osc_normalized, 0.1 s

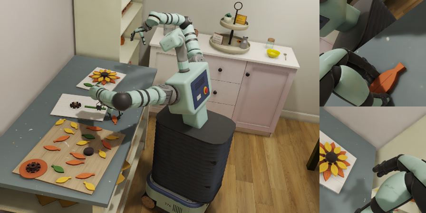R 516 -111 299, 0 0 -100, 100 0 0, 81, tips 13 -10 103, 18 89 104, 3 90 105. L 361 341 12, -2 -2 -100, 74 67 -2, 28, tips 13 -15 104, 18 -55 106, 3 -55 105. Base. Camera -541 1630 1173, 36 -75 -56, -86 -49 10

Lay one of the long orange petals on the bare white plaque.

[0.000, 0.000, 0.000, 0.000, 0.000, 0.000, -1.00, 0.000, 0.000, 0.000, 0.000, 0.000, 0.000, 0.000, 0.000, 0.000, -0.001, 0.002, 0.015, 0.000, 0.000, 0.000, 0.68, 0.000, 0.000, 0.000, 0.000, 0.000, 0.000, 0.000, 0.000, 0.000, 0.000, 0.000, 0.000]
